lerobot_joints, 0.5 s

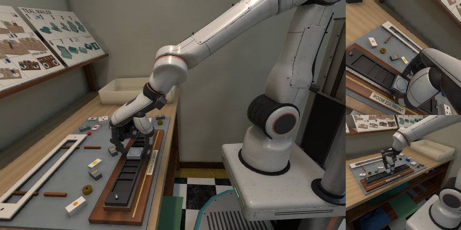R joints -7 -16 136 -28 30 22, 507 42 74, 0 -1 -100, 99 -12 0, 32, tips 21 29 176, 22 102 178, 9 63 95, -14 60 82, -32 58 74. Torso joints 362. Base. Camera 371 519 429, 1 -90 -45, -100 2 -6
{"j1.pos": -7.2, "j2.pos": -16.3, "j3.pos": 135.8, "j4.pos": -28.2, "j5.pos": 29.9, "j6.pos": 21.8, "grip.pos": 23, "thumb_x.pos": 21.0, "thumb_y.pos": 29.3, "thumb_z.pos": 176.4, "index_x.pos": 21.6, "index_y.pos": 102.4, "index_z.pos": 177.8, "middle_x.pos": 9.3, "middle_y.pos": 62.6, "middle_z.pos": 95.2, "ring_x.pos": -14.2, "ring_y.pos": 59.6, "ring_z.pos": 81.8, "little_x.pos": -31.5, "little_y.pos": 57.9, "little_z.pos": 73.9, "t1.pos": 362.3, "forward.pos": 0.0, "left.pos": 0.0, "turn_left.pos": 0.0}

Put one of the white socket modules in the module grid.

{"j1.pos": -5.2, "j2.pos": -18.3, "j3.pos": 133.8, "j4.pos": -24.3, "j5.pos": 33.7, "j6.pos": 14.2, "grip.pos": 23, "thumb_x.pos": 21.1, "thumb_y.pos": 29.5, "thumb_z.pos": 176.4, "index_x.pos": 21.5, "index_y.pos": 103.7, "index_z.pos": 177.8, "middle_x.pos": 9.3, "middle_y.pos": 62.1, "middle_z.pos": 104.7, "ring_x.pos": -14.1, "ring_y.pos": 57.8, "ring_z.pos": 89.6, "little_x.pos": -29.9, "little_y.pos": 55.4, "little_z.pos": 84.1, "t1.pos": 362.3, "forward.pos": 0.0, "left.pos": 0.0, "turn_left.pos": 0.0}
